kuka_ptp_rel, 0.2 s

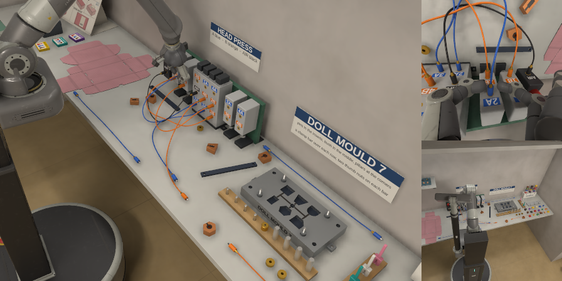R joints 1 41 7 103 8 27 -113, 665 96 161, 22 20 -96, -14 98 17, 20, tips 0 -23 158, 30 125 157, 0 20 160, -30 123 158. Torso joints 866. Base. Camera -28 -1224 1107, 42 62 -66, 86 -51 6

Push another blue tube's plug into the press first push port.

PTP_REL {A1 0.53, A2 -1.64, A3 0.26, A4 1.49, A5 -0.09, A6 0.25, A7 -0.21}
GRIP(19.5)
